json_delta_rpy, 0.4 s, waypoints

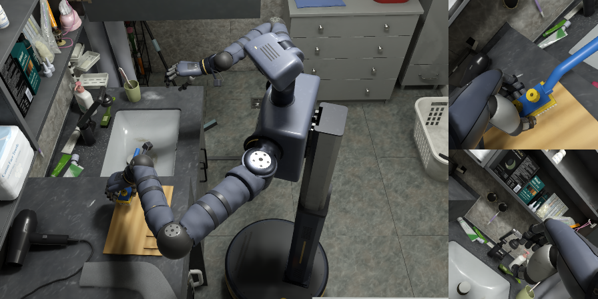R 509 -169 1192, 57 16 -81, 73 37 58, 40, tips 15 19 124, 21 74 125, 4 74 125, -12 75 122, -27 77 109. L 522 292 1093, 0 0 -100, -99 -11 0, 42, tips 16 -17 124, 21 -74 125, 4 -74 125, -13 -73 122, -27 -70 109. Base. Camera -105 979 2323, 22 -60 -77, -95 -30 -3

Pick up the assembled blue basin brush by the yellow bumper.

{"right": {"position": {"x": -0.2, "y": -0.4, "z": 0.1}, "thumb": {"thumb_x": 0.1, "thumb_y": -0.2, "thumb_z": 0.0}, "index": {"index_x": 0.0, "index_y": -0.1, "index_z": 0.0}, "middle": {"middle_x": 0.0, "middle_y": 0.1, "middle_z": 0.0}, "ring": {"ring_x": 0.0, "ring_y": -0.2, "ring_z": 0.0}, "little": {"little_x": 0.0, "little_y": -0.5, "little_z": 0.4}}, "left": {"position": {"x": -19.1, "y": -108.6, "z": 122.6}, "rotation": {"roll": 2.7, "pitch": -16.5, "yaw": 4.1}, "grip": 0.30, "thumb": {"thumb_x": -0.3, "thumb_y": -31.0, "thumb_z": -8.9}, "index": {"index_x": -0.2, "index_y": 17.3, "index_z": -4.1}, "middle": {"middle_x": 0.4, "middle_y": 9.6, "middle_z": -2.5}, "ring": {"ring_x": 0.3, "ring_y": 4.7, "ring_z": -0.8}, "little": {"little_x": 0.1, "little_y": 0.1, "little_z": 0.0}}, "base": {"forward": 0.0, "left": -0.1, "turn_left": 0.0}}
